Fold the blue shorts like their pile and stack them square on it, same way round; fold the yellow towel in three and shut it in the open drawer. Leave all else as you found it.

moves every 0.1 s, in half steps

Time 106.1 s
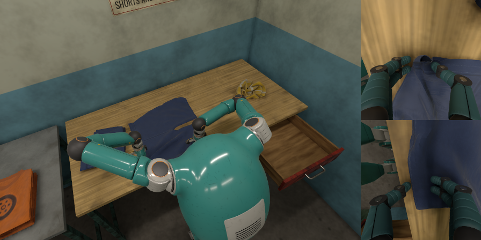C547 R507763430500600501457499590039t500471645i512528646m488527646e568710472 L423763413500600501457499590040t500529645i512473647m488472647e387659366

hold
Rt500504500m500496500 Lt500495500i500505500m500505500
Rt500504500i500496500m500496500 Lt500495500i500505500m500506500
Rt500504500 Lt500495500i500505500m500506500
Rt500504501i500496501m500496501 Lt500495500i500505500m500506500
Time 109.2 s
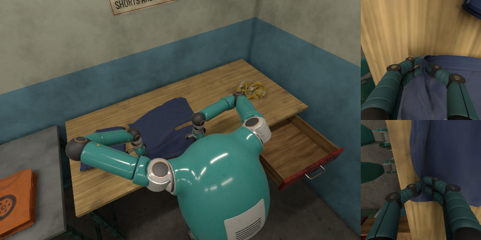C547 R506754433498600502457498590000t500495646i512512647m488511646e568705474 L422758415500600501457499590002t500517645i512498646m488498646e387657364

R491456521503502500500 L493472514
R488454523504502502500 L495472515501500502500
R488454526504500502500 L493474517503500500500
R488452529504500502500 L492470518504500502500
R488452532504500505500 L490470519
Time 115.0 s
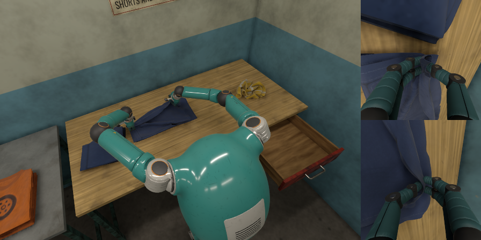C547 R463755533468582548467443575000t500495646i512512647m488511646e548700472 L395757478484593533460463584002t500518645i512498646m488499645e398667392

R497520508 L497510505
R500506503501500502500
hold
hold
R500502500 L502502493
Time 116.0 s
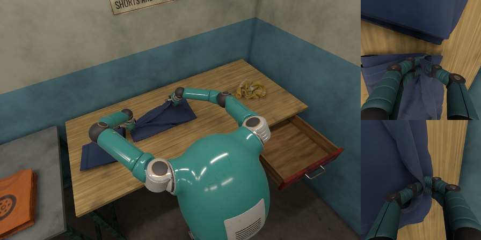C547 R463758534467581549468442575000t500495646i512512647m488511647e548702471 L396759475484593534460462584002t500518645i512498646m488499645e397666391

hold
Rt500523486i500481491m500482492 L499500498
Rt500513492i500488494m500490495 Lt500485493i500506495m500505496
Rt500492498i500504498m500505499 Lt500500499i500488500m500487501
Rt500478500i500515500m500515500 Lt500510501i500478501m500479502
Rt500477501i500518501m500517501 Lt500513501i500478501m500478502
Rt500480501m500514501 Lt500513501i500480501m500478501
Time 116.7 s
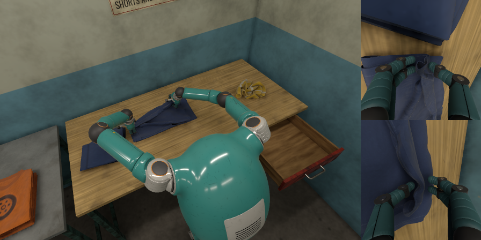C547 R463758535468581549468442575032t500476645i512525647m488524647e548702471 L396759475483593534460462584030t500526645i512478646m488480647e397666391

Rt500492500i500506500m500506500 Lt500506500i500490500m500488500
Lt500501500i500496500m500495500
hold
hold
R495496510t500489500i500509500m500509500 L496494511t500501500i500499500m500499500
R490490522t500478500i500517500m500517500 L493486522t500509500i500492500m500491500
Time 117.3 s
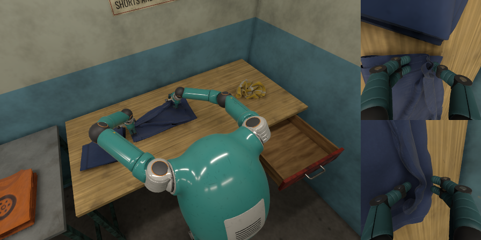C547 R462758535468581549468442575042t500470645i512529647m488529646e547702471 L395758476483593534460462584041t500530645i512471647m488472647e397666392

R490486528t500473499i500519500m500519500 L491484526t500516500i500484500m500483500
R491484526t500476498i500513500m500513500 L490484522t500517500i500483500m500482500
R496484522504498502500t500483498 L492478518t500512500i500487500
R500478518508498503500e502486506 L492474515
R502472517508500503500t500495500e509484508 L493472514
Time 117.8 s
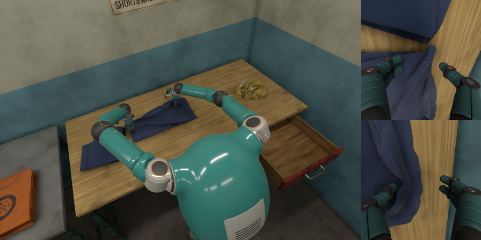C547 R461753542466579551468440573089t500441644i512547647m488547647e542699470 L393753481484593534460463584077t500548646i512453647m488453647e399667394

R499468517507500505500t500502501 L495472512
R499474514507500505500t500510502 L494474511
R499470514508500506500t500511502 L495470512
R506472500501502504500t500509501 L504472505498508501500
R514474485493506501500 L514474498495514504500
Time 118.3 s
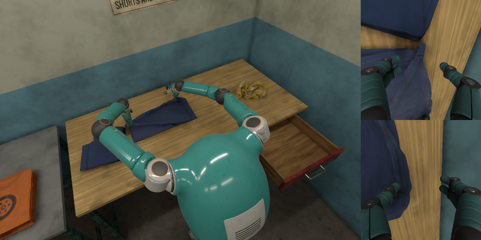C547 R461745545463575555471435570081t500449646i512547647m488547647e545696472 L392745484484593534462463585079t500548646i512452647m488453647e400664394

R519470476489506502500 L519472494494518505500
R522470473486506502500 L523470493494522505500
R523468472486508502500 L525466492492522507500
R523464469484508503500 L526464493492524507500
R526462466481508503500 L526460493492526507500
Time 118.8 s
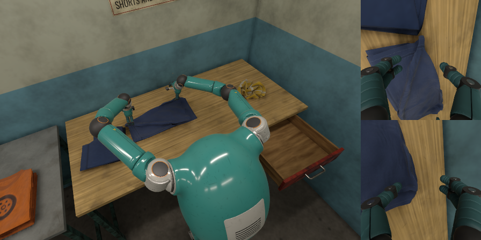C547 R467736537465581547477444579079t500451646i512547647m488547647e554692475 L399736482485594531482466593079t500548646i512452647m488453647e400659393

R526460466480510501500 L527460492491526508500
R527458464480510501500e527472506 L529458491491528508500
R528458462481510503500e531472505 L532458491489530509500
R531456462481510503500 L532456491489530509500
R531456462479510503500 L535454491491530508500
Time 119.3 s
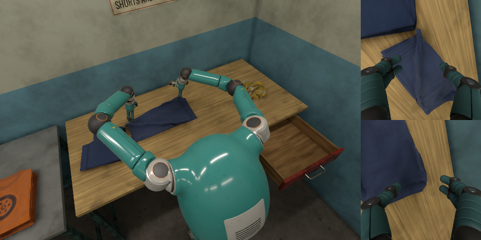C547 R475725526467587536486458590079t500451646i512547647m488547647e562685477 L407725480485595527511474596079t500548646i512452647m488453647e402652392

R531456462479510503500 L532456491491530508500
R530456461479510503500 L530454492489530509500
R530456461480510501500 L532456491489530509500e517472504
R528456462480510501500 L532454491491530508500
R528458462480510501500 L531456489491528508500
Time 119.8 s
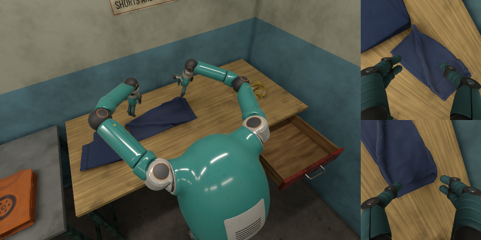C547 R482714516468592523495474596079t500451646i512547647m488547647e569680477 L414714477484596523537484592079t500548646i512452647m488453647e405645392

R528458465481508503500 L529460491491528508500
R526462466481508503500 L529462493491526508500
R526464469483508502500 L526462493492524507500
R522466470486508502500e519480497 L523464493492524507500
R520470472486508502500 L523468493492522507500
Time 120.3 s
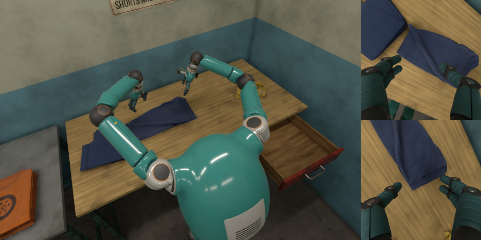C547 R490702506467594509504491600079t500451646i512547647m488547647e575676477 L422702474483597519561495579079t500548646i512452647m488453647e409641392

R519472476486506502500 L522470494494518505500
R517478480487504501500 L517478496495516504500
R508486488493502501500 L509486498497510503500
R502496496
L500500500
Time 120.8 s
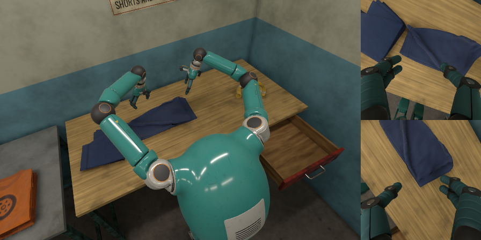C547 R494698501466594503507500600079t500451646i512547647m488547647e577674476 L426697473481597518570500571079t500548646i512452647m488453647e411638392

hold
R500502503500502500500t500502500i500496500m500496500
R494514508501508502500t500510500i500488500m500488500
R486530515504514502500
R480542520505520503500t500509500i500488500m500488500
R477546525505522503500t500511500i500495500m500495500
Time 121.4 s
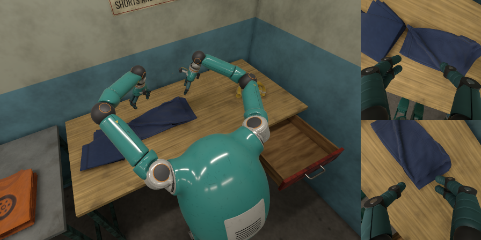C547 R491703504465593508517498598059t500460646i512536647m488536647e577677476 L426697473481597518570500571079t500548646i512452647m488453647e411638392

R475548527507524505500t500504500i500495500m500495500
R475552529508526503500t500505500i500496500m500496500
R472556529508528503500i500497500m500497500
R471558531508530506500t500510498i500492499m500492499
R471562533508530506500t500503499i500497499m500497499e480524501
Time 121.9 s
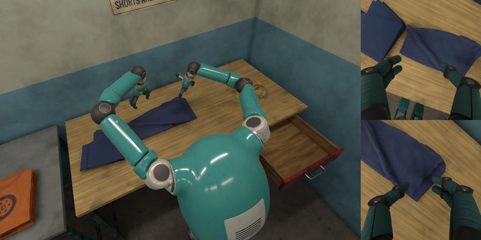C547 R484718513466591523542493591044t500469645i512530647m488530647e572684477 L426697473481597518570500571079t500548646i512452647m488453647e411638392

R471562533510530505500t500501500i500500499m500500499
R469560532508530503500i500503500m500503500
R471558531508530503500t500498501m500502501
R472558529508528503500i500501501
R474554531510528505500
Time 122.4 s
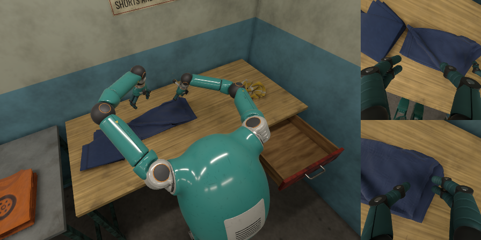C547 R476734522471588538565489575044t500469646i512530646m488530647e563691476 L426697473481597518570500571079t500548646i512452647m488453647e411638392

R475550527508526506500
R477546523507522505500
R480542523505520503500
R483534520505518503500
R491520511
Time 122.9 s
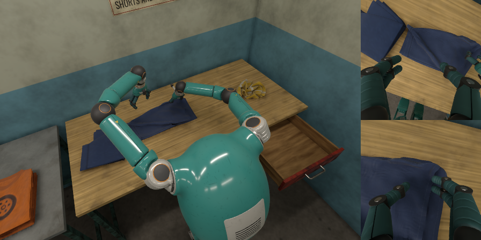C547 R470746529477585548580488559044t500469646i512530647m488530647e553698474 L426697473481597518570500571079t500548646i512452647m488453647e411638392

R497506503
hold
hold
R497508505
R495518512500502500500
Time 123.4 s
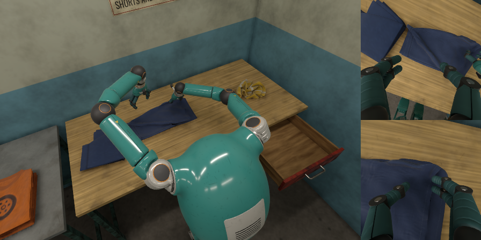C547 R469748530477584549581488558044t500469646i512530647m488530647e552699473 L426697473481597518570500571079t500548646i512452647m488453647e411638392

R493526517
R493528517502500499500
R492530518
R493532519e475504493
R493532519
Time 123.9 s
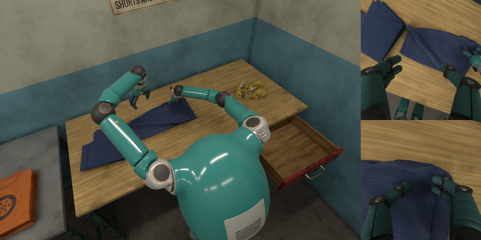C547 R467756536478584549581488557044t500469646i512530647m488530647e546701471 L426697473481597518570500571079t500548646i512452647m488453647e411638392

R492528518500500500500
R492526515
R495520512
R498510507
hold
